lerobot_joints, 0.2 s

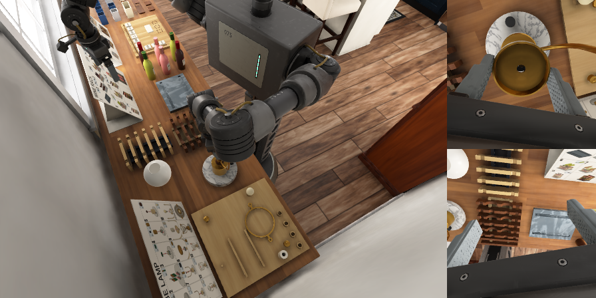R joints 140 40 -129 108 -75 33 149, 483 -345 465, 0 0 -100, 0 -100 0, 110. L joints 101 1 -116 122 -67 7 158, 341 87 220, -13 16 -98, 76 65 0, 68. Torso joints 867. Base. Camera 678 430 1079, -36 -33 -87, -69 72 0
{"right_j1.pos": 139.5, "right_j2.pos": 40.3, "right_j3.pos": -129.4, "right_j4.pos": 108.2, "right_j5.pos": -75.4, "right_j6.pos": 32.8, "right_j7.pos": 149.3, "right_grip.pos": 100, "left_j1.pos": 100.7, "left_j2.pos": 1.2, "left_j3.pos": -115.9, "left_j4.pos": 122.4, "left_j5.pos": -67.1, "left_j6.pos": 6.9, "left_j7.pos": 158.5, "left_grip.pos": 62, "t1.pos": 866.8, "forward.pos": 0.0, "left.pos": 0.0, "turn_left.pos": 0.0}

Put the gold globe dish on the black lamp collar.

{"right_j1.pos": 139.5, "right_j2.pos": 40.3, "right_j3.pos": -129.4, "right_j4.pos": 108.2, "right_j5.pos": -75.5, "right_j6.pos": 32.8, "right_j7.pos": 149.2, "right_grip.pos": 100, "left_j1.pos": 100.3, "left_j2.pos": 1.9, "left_j3.pos": -115.9, "left_j4.pos": 121.8, "left_j5.pos": -66.8, "left_j6.pos": 7.3, "left_j7.pos": 157.2, "left_grip.pos": 53, "t1.pos": 866.8, "forward.pos": 0.0, "left.pos": 0.0, "turn_left.pos": 0.0}
